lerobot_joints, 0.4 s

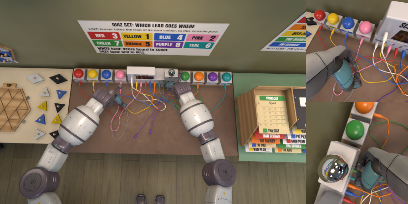R joints 91 16 -75 41 77 -61 124, 1002 -69 55, 32 75 -58, 3 -62 -79, 0, tips 22 48 133, 28 72 137, 9 56 79. L joints 98 35 -87 68 81 -73 86, 863 181 95, -26 -54 -80, -57 -58 58, 10, tips 24 -36 133, 26 -80 135, 9 -55 93. Torso joints 492. Base. Camera 627 -4 1236, 22 0 -98, 2 -100 1
{"right_j1.pos": 91.3, "right_j2.pos": 15.8, "right_j3.pos": -75.2, "right_j4.pos": 41.4, "right_j5.pos": 76.8, "right_j6.pos": -61.4, "right_j7.pos": 124.5, "right_grip.pos": 0, "right_thumb_x.pos": 21.9, "right_thumb_y.pos": 47.6, "right_thumb_z.pos": 132.8, "right_index_x.pos": 27.5, "right_index_y.pos": 71.5, "right_index_z.pos": 136.7, "right_middle_x.pos": 8.8, "right_middle_y.pos": 56.2, "right_middle_z.pos": 78.5, "left_j1.pos": 97.9, "left_j2.pos": 35.0, "left_j3.pos": -86.8, "left_j4.pos": 68.1, "left_j5.pos": 81.1, "left_j6.pos": -72.9, "left_j7.pos": 85.8, "left_grip.pos": 9, "left_thumb_x.pos": 24.3, "left_thumb_y.pos": -36.5, "left_thumb_z.pos": 133.0, "left_index_x.pos": 26.0, "left_index_y.pos": -79.8, "left_index_z.pos": 135.2, "left_middle_x.pos": 8.8, "left_middle_y.pos": -54.6, "left_middle_z.pos": 92.6, "t1.pos": 492.3, "forward.pos": 0.0, "left.pos": 0.0, "turn_left.pos": 0.0}

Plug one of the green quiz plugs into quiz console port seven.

{"right_j1.pos": 91.7, "right_j2.pos": 14.2, "right_j3.pos": -74.9, "right_j4.pos": 38.3, "right_j5.pos": 77.2, "right_j6.pos": -61.0, "right_j7.pos": 122.4, "right_grip.pos": 0, "right_thumb_x.pos": 28.0, "right_thumb_y.pos": 66.2, "right_thumb_z.pos": 122.3, "right_index_x.pos": 30.9, "right_index_y.pos": 50.9, "right_index_z.pos": 123.8, "right_middle_x.pos": 8.8, "right_middle_y.pos": 56.2, "right_middle_z.pos": 78.6, "left_j1.pos": 97.7, "left_j2.pos": 34.7, "left_j3.pos": -86.8, "left_j4.pos": 67.5, "left_j5.pos": 81.2, "left_j6.pos": -72.8, "left_j7.pos": 85.4, "left_grip.pos": 9, "left_thumb_x.pos": 24.0, "left_thumb_y.pos": -35.6, "left_thumb_z.pos": 133.0, "left_index_x.pos": 25.5, "left_index_y.pos": -80.0, "left_index_z.pos": 135.7, "left_middle_x.pos": 8.8, "left_middle_y.pos": -54.6, "left_middle_z.pos": 92.7, "t1.pos": 492.6, "forward.pos": 0.1, "left.pos": -0.1, "turn_left.pos": 0.0}
